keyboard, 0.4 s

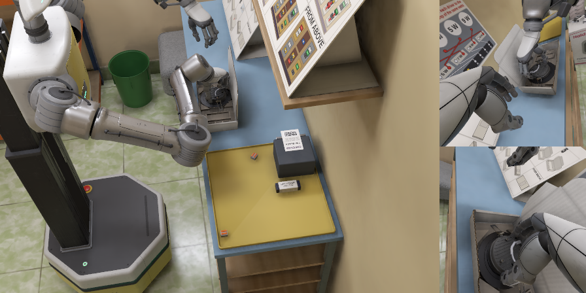R -93 1335 1368, 3 100 -6, 58 3 82, 67, tips 11 7 134, 26 91 135, 7 89 135, -11 47 60. L -141 1236 1556, 6 100 -6, -74 9 67, 40, tips 14 -23 134, 25 -79 136, 6 -79 136, -11 -79 132. Base. Camera 2170, -5 77 64, 100 6 0

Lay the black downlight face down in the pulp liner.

R> a2 f1 w5 x15
